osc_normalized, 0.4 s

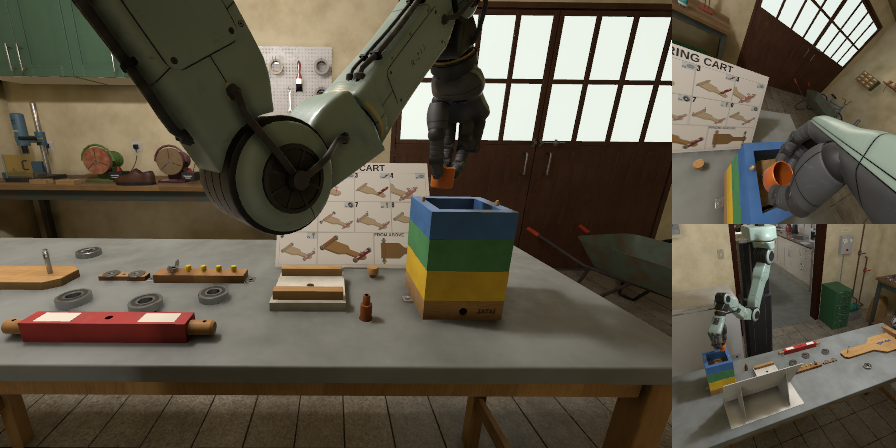R 446 -458 279, 1 3 -100, 69 -72 -2, 32, tips 20 31 148, 31 82 150, 8 81 149, -14 52 67. Camera -97 -208 325, 96 -9 -26, -9 -100 1

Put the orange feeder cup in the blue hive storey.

[0.072, -0.244, -0.231, -0.005, 0.002, -0.088, 0.71, 0.000, 0.000, 0.000, 0.000, 0.000, 0.000, 0.000, 0.000, 0.000, 0.000, 0.000, 0.000]
